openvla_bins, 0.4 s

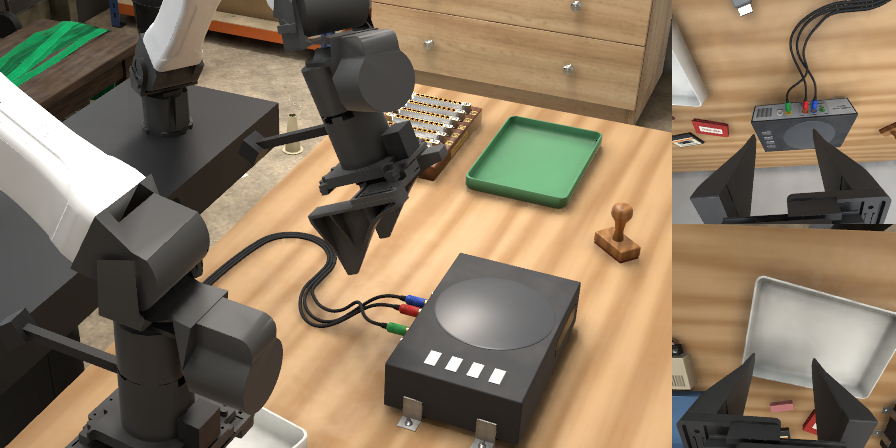R -180 210 924, -5 83 55, 48 -46 74, 75. L 30 22 1120, 38 88 30, 43 -45 78, 75. Camera 1545, 0 -85 -53

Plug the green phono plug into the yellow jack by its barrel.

128 128 128 128 128 128 255 122 123 133 134 125 130 255
